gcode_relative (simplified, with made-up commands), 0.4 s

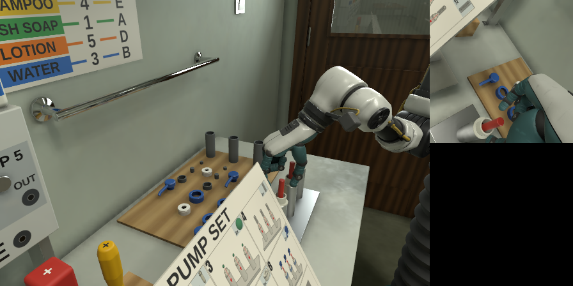R 460 -305 158, 0 0 -100, 82 -57 0, 24, tips 14 19 124, 15 74 125, 7 44 69, -10 41 61, -22 40 55. Base. Camera 891 59 515, -53 -73 -43, -81 59 -3

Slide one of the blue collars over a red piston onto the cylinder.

G91 G1 X0.6 Y-1.2 Z11.3 A-0.6 B-0.2 C0.0 S25.0
M100 (middle) 0.0 0.4 0.9
M100 (ring) 0.0 1.4 2.6
M100 (little) 0.3 0.3 1.3
